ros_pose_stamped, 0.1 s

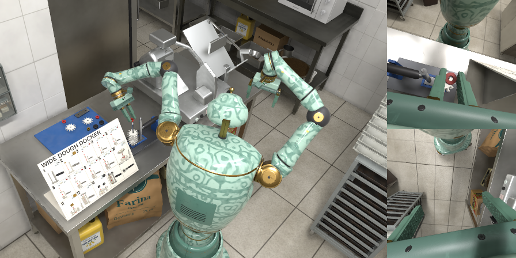R 337 -85 459, 0 0 -100, 0 100 0, 110. L 164 487 208, -18 -64 -75, -97 26 1, 20. Base. Camera -979 -215 1498, 67 22 -71, 40 -91 11
right_pose: {position: {x: 0.3374, y: -0.0848, z: 0.4585}, orientation: {x: 0.000, y: 1.000, z: 0.002, w: 0.000}}
right_gripper: {position: 0.1100}
left_pose: {position: {x: 0.1645, y: 0.4869, z: 0.2077}, orientation: {x: 0.571, y: -0.740, z: 0.215, w: 0.285}}
left_gripper: {position: 0.0203}
base: {forward: 0.0000, left: 0.0000, turn_left: 0.000}

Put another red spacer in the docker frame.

right_pose: {position: {x: 0.3375, y: -0.0846, z: 0.4586}, orientation: {x: 0.000, y: 1.000, z: 0.002, w: 0.000}}
left_pose: {position: {x: 0.1655, y: 0.4808, z: 0.2060}, orientation: {x: 0.584, y: -0.730, z: 0.219, w: 0.280}}
left_gripper: {position: 0.0173}
